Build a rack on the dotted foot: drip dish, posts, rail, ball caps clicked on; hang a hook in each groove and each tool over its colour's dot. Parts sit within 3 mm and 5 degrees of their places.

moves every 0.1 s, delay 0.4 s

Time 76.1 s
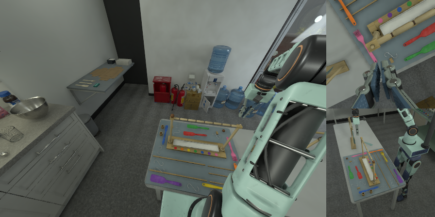C542 R618617367500600503408498539012e569523297

R515557514506496498500
R515558509505496498500
R515559507505496498500
R515559507505496498500
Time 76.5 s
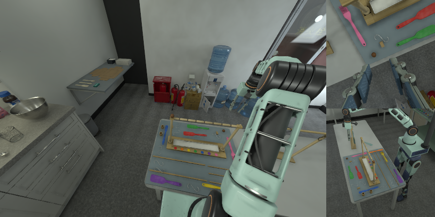C542 R622628388501600509405498532038e576538311

R515559506505496498500
R515559506505496498500
R514557507505496498500
R513552506504496498500
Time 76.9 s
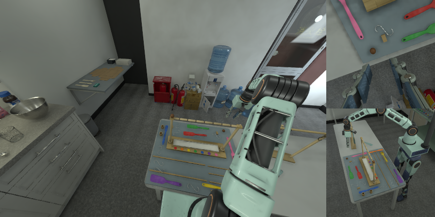C542 R629654393502599516404498526038e583549316

R511542505503497499500
R508528503503498499500
R504514501
hold
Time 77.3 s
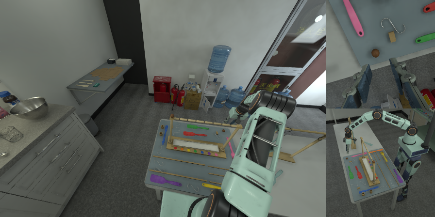C542 R635679396503598522402498520038e591565320

hold
R500500500
hold
hold
